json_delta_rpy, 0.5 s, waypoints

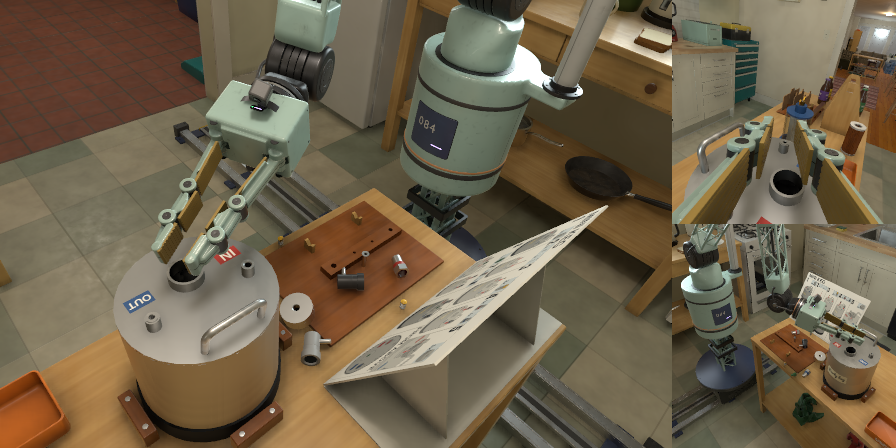R 923 189 284, 87 43 -26, 44 -90 2, 30. Camera 1094 581 720, -54 -49 -69, -73 68 9

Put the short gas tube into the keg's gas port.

{"arm": {"position": {"x": -134.5, "y": -18.8, "z": -19.4}, "rotation": {"roll": -5.3, "pitch": 6.7, "yaw": 14.8}}}
